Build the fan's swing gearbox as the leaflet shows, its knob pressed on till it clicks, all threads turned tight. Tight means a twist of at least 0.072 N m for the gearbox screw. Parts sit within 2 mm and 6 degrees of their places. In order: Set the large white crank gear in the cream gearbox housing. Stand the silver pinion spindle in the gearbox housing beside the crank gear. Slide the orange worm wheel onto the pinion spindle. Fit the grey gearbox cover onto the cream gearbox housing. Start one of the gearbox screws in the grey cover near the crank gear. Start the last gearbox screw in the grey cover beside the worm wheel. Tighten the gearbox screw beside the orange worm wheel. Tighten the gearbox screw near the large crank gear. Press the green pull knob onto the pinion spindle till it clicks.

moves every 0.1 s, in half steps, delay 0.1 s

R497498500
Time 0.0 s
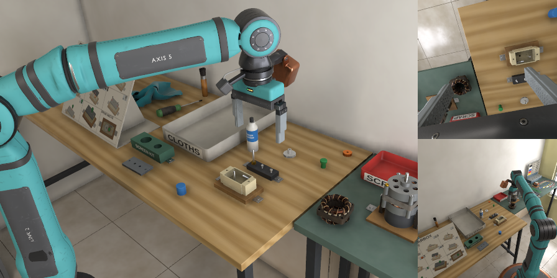C532 R521632459500600500430500572110

E494510
E480535
E460569
E441600
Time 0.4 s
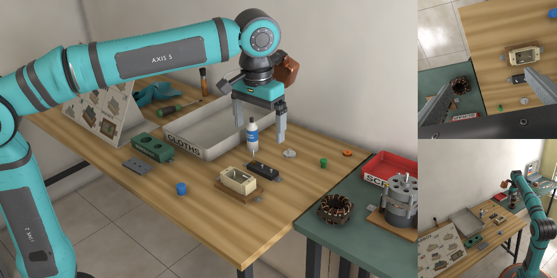C532 R521632459500600500430500572110

E430618
E431617
E443597
E463563
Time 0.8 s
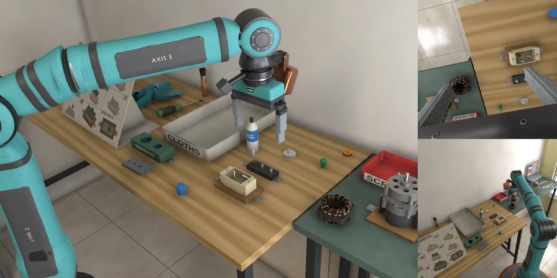C532 R521632459500600500430500572110

hold
hold
hold
hold
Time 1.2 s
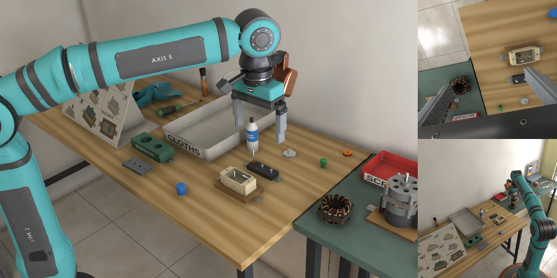C532 R521632459500600500430500572110

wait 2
R505510518500498500460
R515524539500496500460
R528544569500492500460
R537558587500490500460
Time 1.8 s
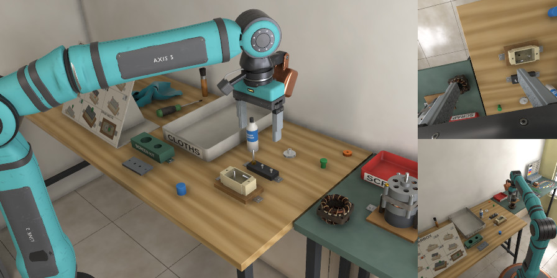C532 R522635463500600500429500571070

R541566601500488500472
R543570606501488499500
R543570608501488499500
R543572609501488499500
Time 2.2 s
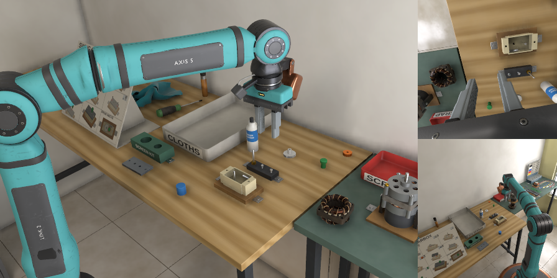C532 R529645477499600499425500567032

R544572610502488499500
R544572609502488499500
R544570609502488499500
R545570607500486500500
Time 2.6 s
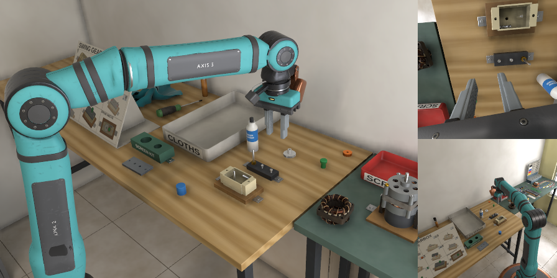C532 R537657495500600500421500561032

R544570607500486500500
R544572606502488499500
R541570603502488499500
R538568595502490499500
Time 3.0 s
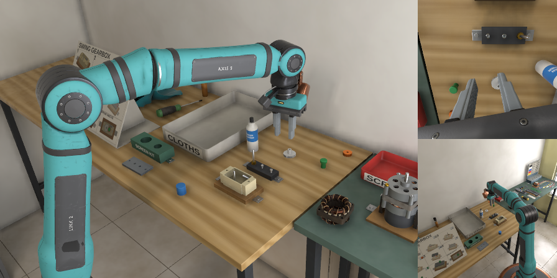C532 R545670514500600499416500555032

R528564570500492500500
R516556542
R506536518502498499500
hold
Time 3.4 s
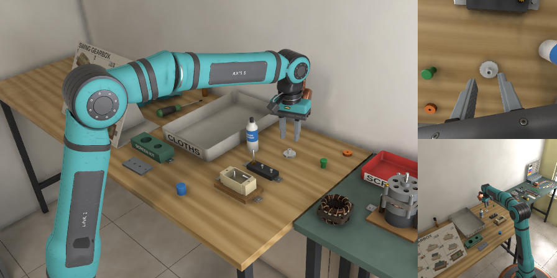C532 R550682527500600499414500551032

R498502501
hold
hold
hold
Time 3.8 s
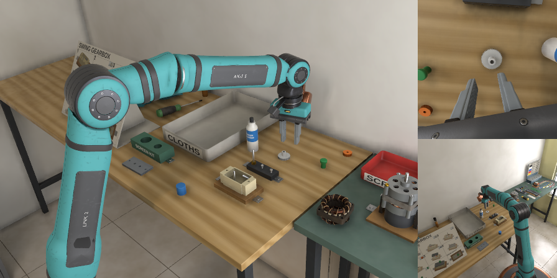C532 R550684528500600500414500550032

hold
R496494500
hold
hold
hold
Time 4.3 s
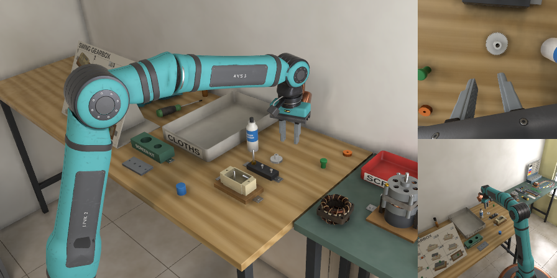C532 R550683528500600500414500550032

hold
R489494493500494500500
R479490487500486500500
R464484481500478500500
R454480477500472500500
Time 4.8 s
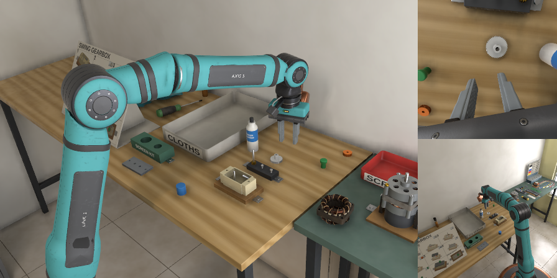C532 R548683526500600500411500546032

R450484476500468500500
R452490476500470500500
R462504480500476500500
R477518487500486500500
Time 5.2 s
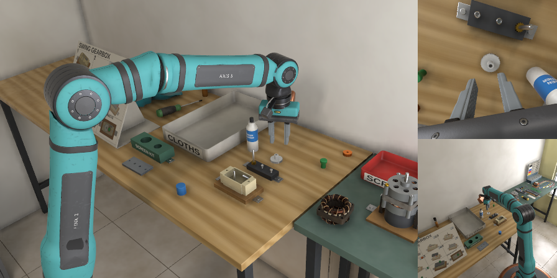C532 R541681523500600500405500530032

R488518495
hold
hold
hold
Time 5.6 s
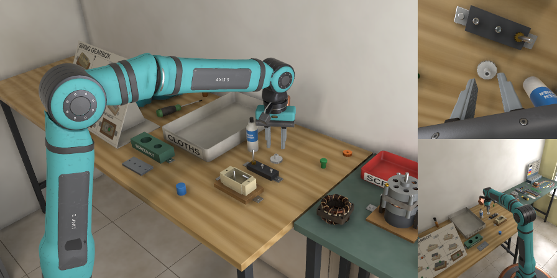C532 R539683522500600500403500526032

R498516499
R498536499
R498550501
R500548500
R498530501
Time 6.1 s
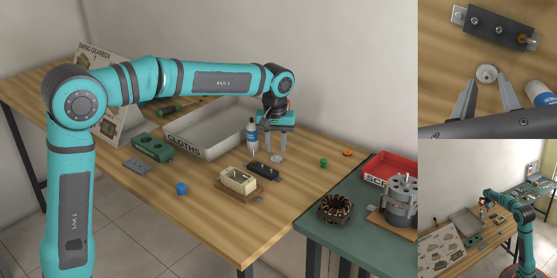C532 R539688522500600500404500526032

hold
hold
R498498499
hold
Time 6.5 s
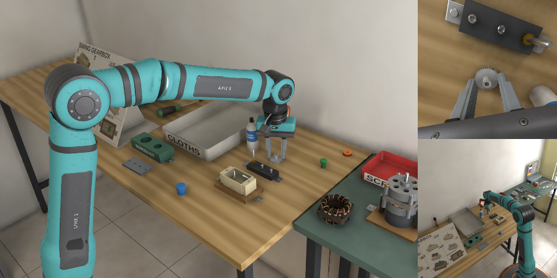C532 R539692522500600500404500526032

hold
R498498499500500500477
hold
hold
R498496501500500500497
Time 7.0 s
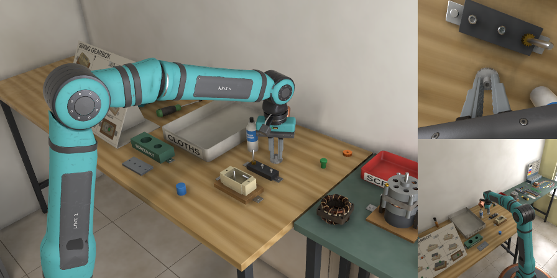C532 R539693521500600500404500526011

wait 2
R498472499500498500500
R492446494500496500500
R475416478500484500500
R457402462500470500500
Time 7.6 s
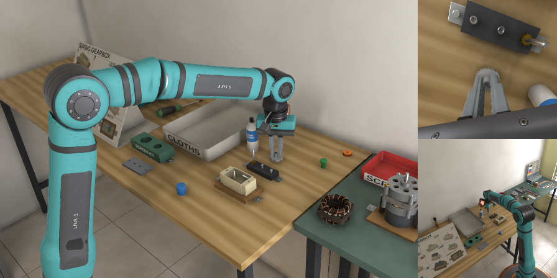C532 R539689521500600500403500525011

R437406445500456500500
R427420437500450500500
R421444433500446500500
R421462431500444500500
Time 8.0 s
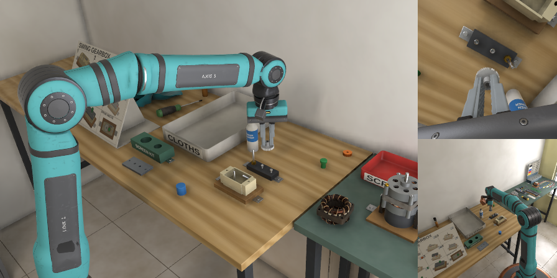C532 R530674513500600500400500504011

R418480431500444500500
R420490430500444500500
R420498432500446500500
R427504435498448499500
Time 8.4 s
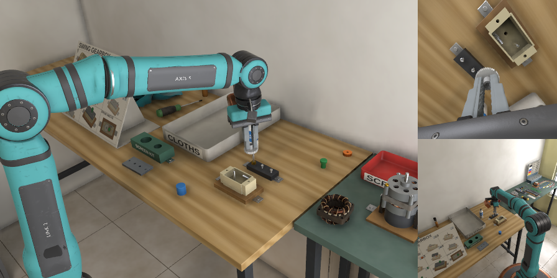C532 R515670500500600501405500468011

R440516449498460499500
R459524465500472500500
R478522481499486502500
R491512492
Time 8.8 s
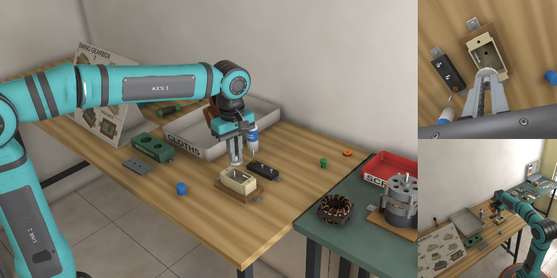C532 R506672493501600500414501448011

hold
R497498501500500500500
hold
R498496499
R498504499
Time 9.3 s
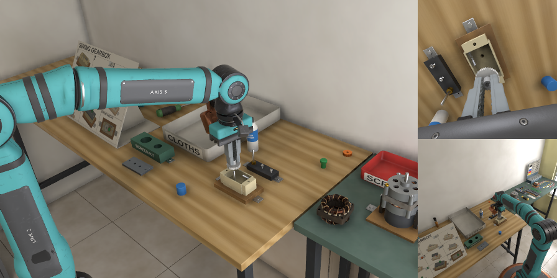C532 R505674492500600500416500446011

R497518498
R497528498
R497530498
R498530499
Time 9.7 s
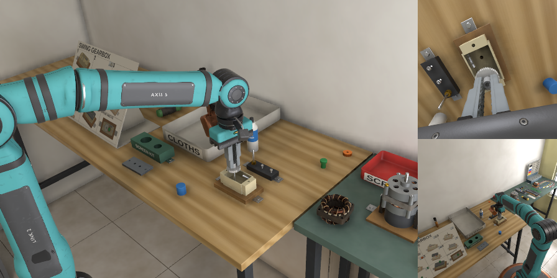C532 R505678492500600500416500446011

R500536500
R498542499
R498538499
R498526499
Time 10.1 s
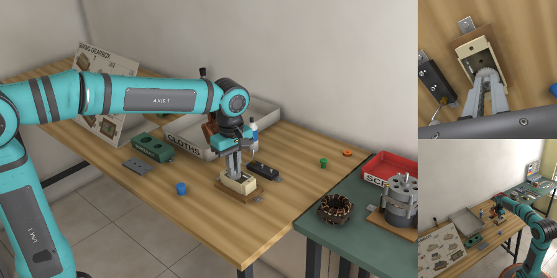C532 R505684492500600500416500446011

hold
hold
hold
hold
R498498499500500500505
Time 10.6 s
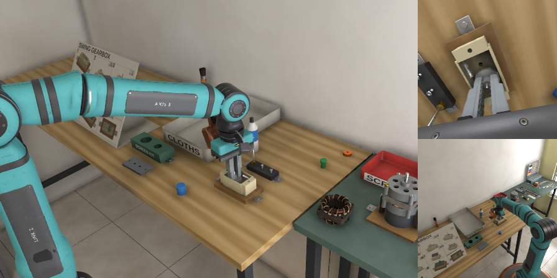C532 R505686492500600500416500446011

hold
hold
R497498501
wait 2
R498476499
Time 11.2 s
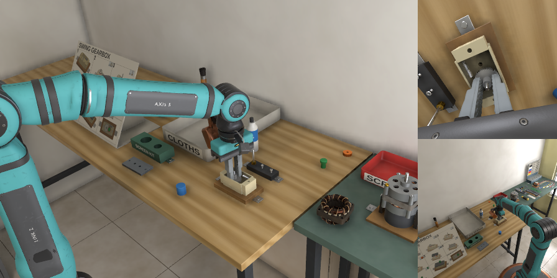C532 R505686492500600500416500446016

R498456499
R498440499
R501442503500498500500
R515448521500494500500
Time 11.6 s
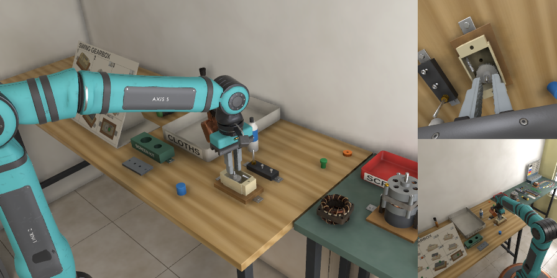C532 R505680492500600500416500446016

R531456541500486500508
R548464565500480500500
R559470580500476500500
R561476585500474500500
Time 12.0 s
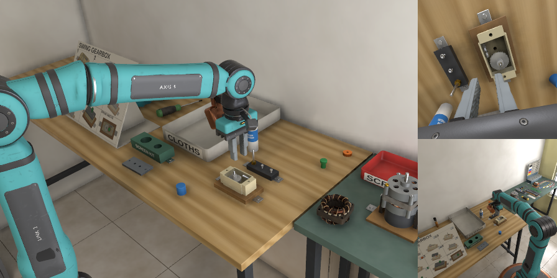C532 R511673499500600500421500439024

R556484580501476498500
R541502557501482498500
R523516535
R509518514
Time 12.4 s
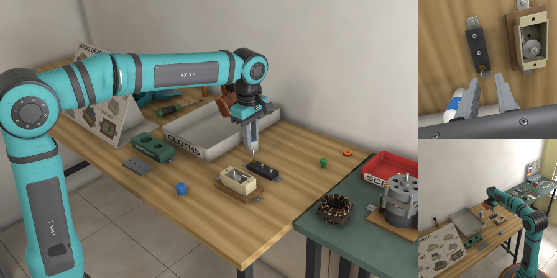C532 R520672512500600500429500429024

hold
R499502499500500500500
R499498499
hold
hold
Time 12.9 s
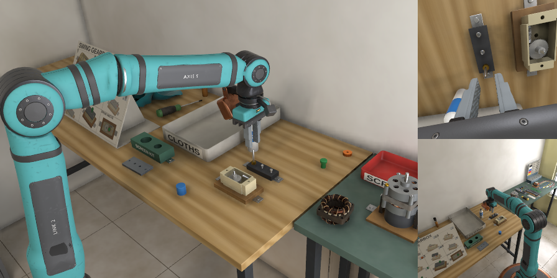C532 R521673512500600500430500429024

R497512503
R497526506
R499538507
R499540504
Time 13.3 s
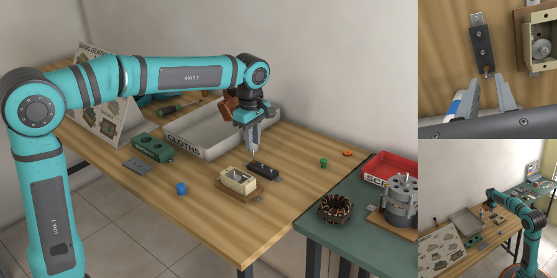C532 R521676513500600500430500429024

R499540501
R497534500
R497522500
hold
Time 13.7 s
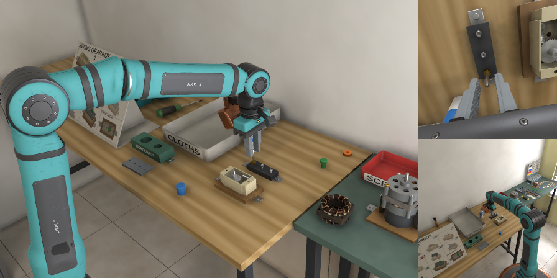C532 R521683514500600500430500429024

R499502499
hold
R499498499
hold
R497496500500500500476
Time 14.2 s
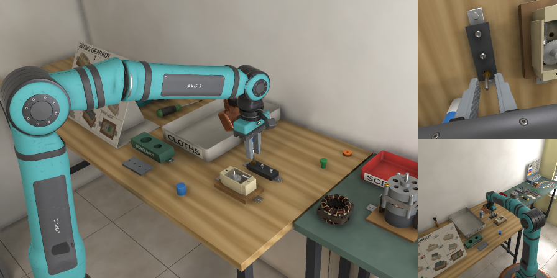C532 R521684514500600500430500429024

hold
hold
R499498499
hold
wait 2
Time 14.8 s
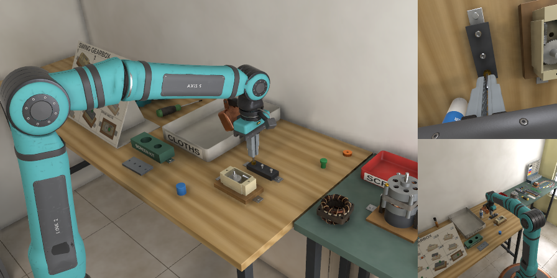C532 R521684514500600500430500429005

R497474500
R497452500
R497434500
R497436494
R487444473500496500500
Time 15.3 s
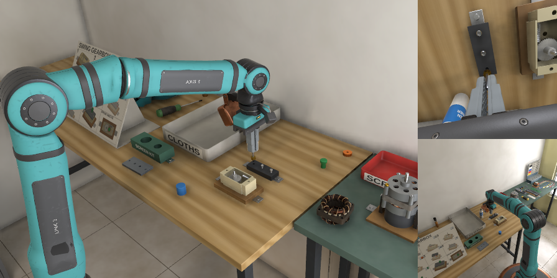C532 R521678514500600500430500429005

R475456446500492500500
R464464418500488500500
R456472401500484500500
R455478398500484500500
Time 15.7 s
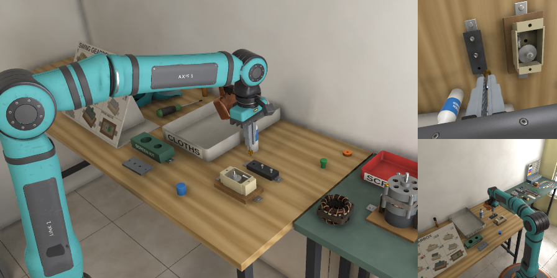C532 R518670507500600500432500426005

R457482402499486498500
R466498424499490498500
R476512450
R487516477498496501500
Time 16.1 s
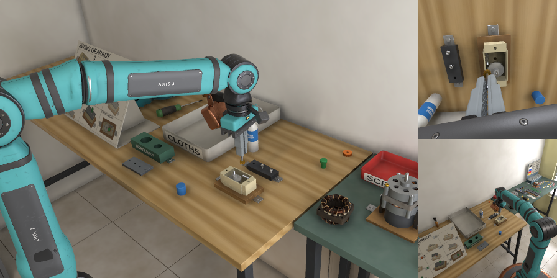C532 R510668489500600500439501421005

hold
hold
R499498498
hold
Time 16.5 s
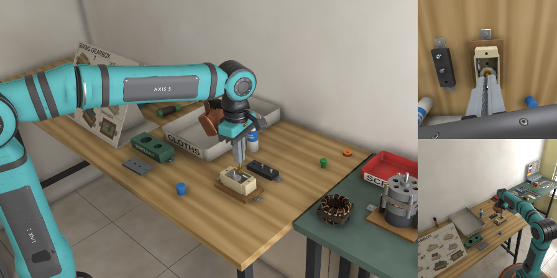C532 R509670487500600500440500420005

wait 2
R499516498
R499532498
R499546498
R499544498
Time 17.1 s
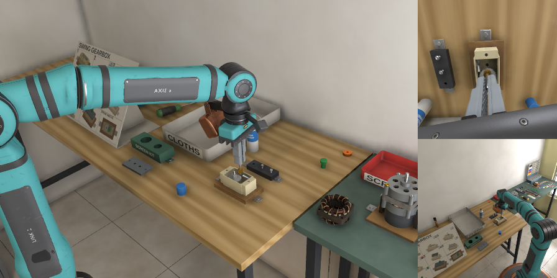C532 R510672487500600500440500420005

R499534498
R497524500
R498518501
R498516501
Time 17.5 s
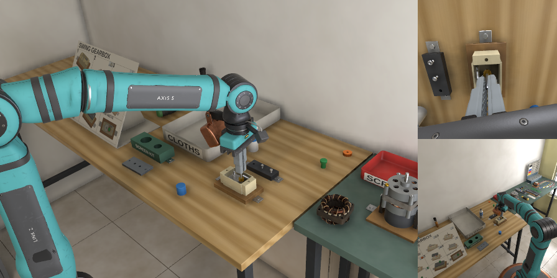C532 R510679487500600500440500420005

hold
R497504500
hold
hold
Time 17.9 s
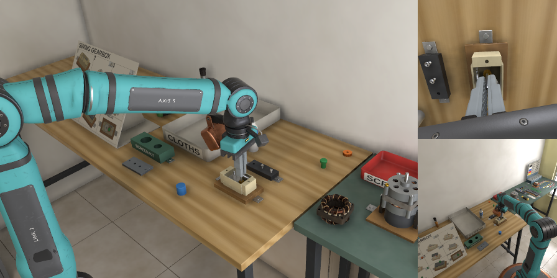C532 R510681487500600500440500420005

R499498498502500499512
hold
hold
hold
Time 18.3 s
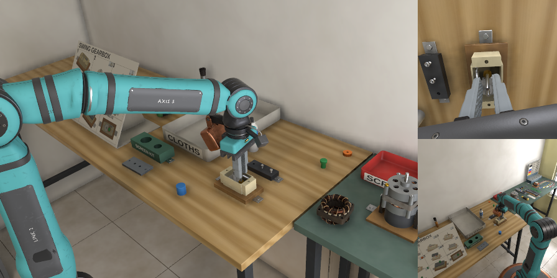C532 R510681487500600500440500420017

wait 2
R497476500
R497454500
R497438500
R504440502
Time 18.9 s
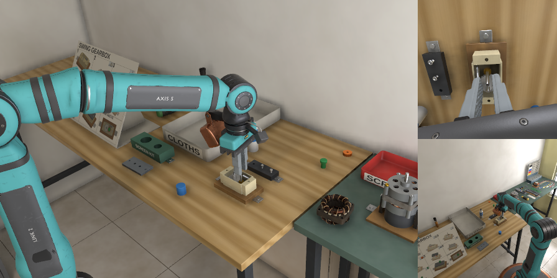C532 R510677487500600500440500420017

R530460513496494495500
R564478525494486492526
R593500538491480487500
R611512544490476485500
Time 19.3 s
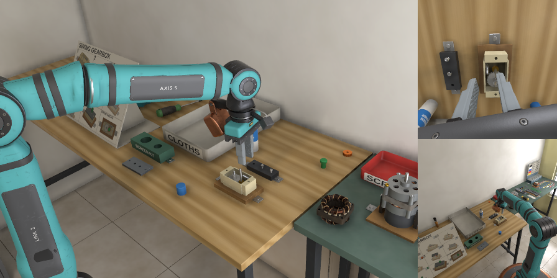C532 R516671490503600499444500417040

R618518549491474482500
R622520550491474482500
R622520552492474482500
R622522551493474481500
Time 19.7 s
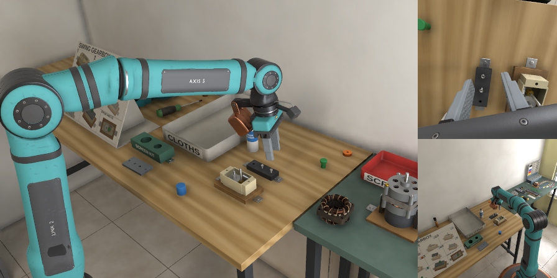C532 R536674498512599494457500410043

R623520552493472479500
R623520553493472479500
R622518553494472479500
R622520554495474478500
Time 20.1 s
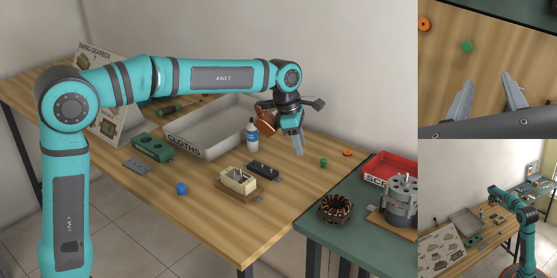C532 R557678507524597493472500404043

R623518554496474478500
R621518554497474478500
R618520552498474480500
R609522548499476480500
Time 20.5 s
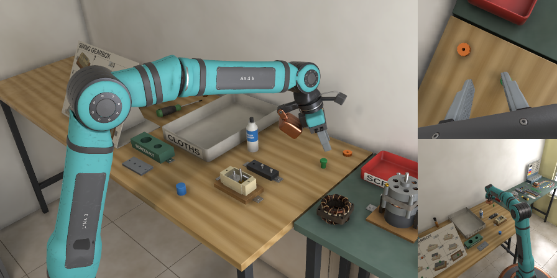C532 R578682516536593495487500401043

R579530535500482486500
R546534522501490490500
R517526509
hold
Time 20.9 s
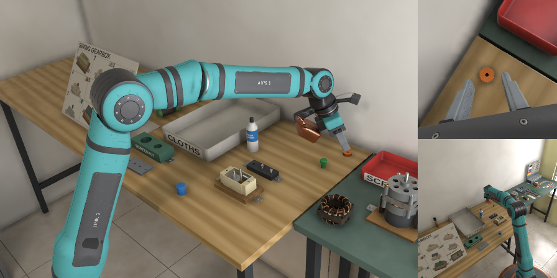C532 R591687522543590498496500400043

hold
hold
R504510500
R510522498
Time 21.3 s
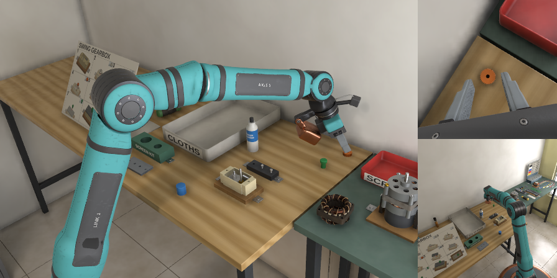C532 R592688522544590499496500400043

R514530497
R514528497
R508518500
hold
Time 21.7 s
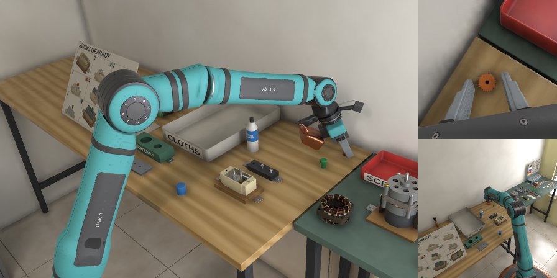C532 R594693521544590499496500400043

hold
hold
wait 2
R498496500500500500478
hold
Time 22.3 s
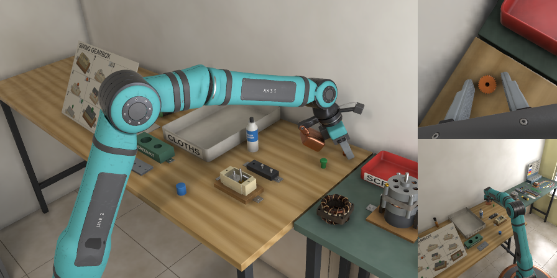C532 R595694522544590499496500400032

hold
hold
hold
R496496500500500500494
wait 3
R498474500
R492450496
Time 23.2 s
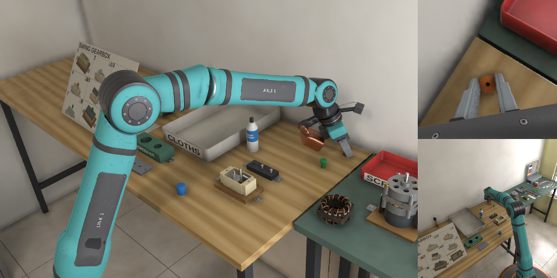C532 R594694522543590499496500400025

R470424487500508498500
R439418474500516500500
R410428464500524500500
R388446454500528500500
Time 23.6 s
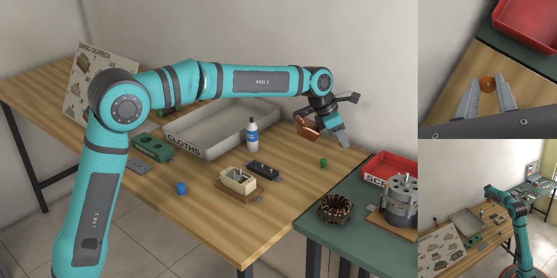C532 R587681518543590496489501401025

R378464449498532500500
R373474446498534500500
R373476446498534500500
R371478448500534500500
